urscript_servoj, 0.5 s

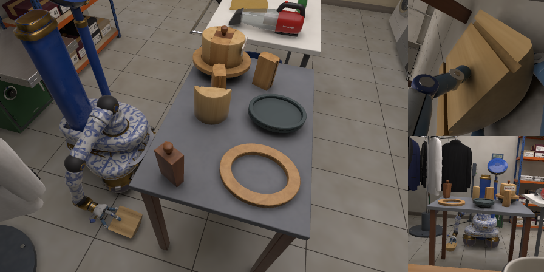R joints 96 105 -9 69 89 80 6, 203 -400 55, 94 -6 -32, -32 2 -95, 75, tips 0 -16 149, 49 33 149, -51 34 148. Torso joints 9. Base. Camera 809 -826 1540, -16 62 -77, 96 28 3
servoj([1.6778, 1.8259, -0.1616, 1.1990, 1.5522, 1.3995, 0.1110])
rq_move(120)
set_thumb([0.000, -0.016, 0.149])
set_index([0.049, 0.033, 0.149])
set_middle([-0.051, 0.034, 0.148])
set_torso([0.009])
set_base([0.000, 0.000, 0.0000])

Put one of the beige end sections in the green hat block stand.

servoj([1.4681, 1.4786, -0.1889, 1.6324, 1.6846, 1.0769, 0.0606])
rq_move(146)
set_thumb([0.000, 0.003, 0.140])
set_index([0.046, 0.024, 0.149])
set_middle([-0.047, 0.024, 0.148])
